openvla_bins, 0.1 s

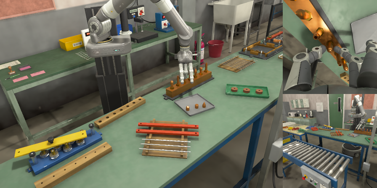R 289 -129 1547, 8 87 49, -1 49 -87, 23, tips 0 -24 175, 30 112 167, 0 22 178, -30 114 165. Base. Camera 801, -9 -86 -50

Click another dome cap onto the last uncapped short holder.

128 127 128 129 128 128 41 128 128 128 128 130 127 128 128 128 128 129 127 128 128 128
